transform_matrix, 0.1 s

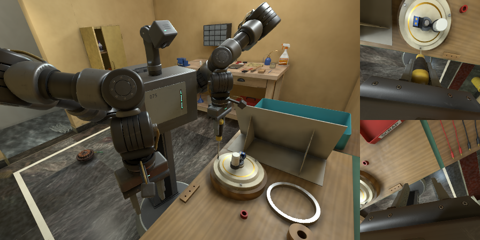R 490 -271 248, 0 0 -100, 0 -100 0, 56. L 345 117 231, 0 0 -100, 24 -97 0, 29. Base. Camera 787 -345 634, -75 46 -48, 56 83 -7
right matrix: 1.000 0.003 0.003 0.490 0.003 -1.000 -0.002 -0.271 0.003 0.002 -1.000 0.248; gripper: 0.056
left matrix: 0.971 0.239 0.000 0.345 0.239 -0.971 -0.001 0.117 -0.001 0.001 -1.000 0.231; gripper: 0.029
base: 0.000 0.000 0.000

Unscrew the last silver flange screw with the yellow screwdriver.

left matrix: 0.709 0.705 0.000 0.346 0.705 -0.709 -0.001 0.116 -0.001 0.000 -1.000 0.228; gripper: 0.000
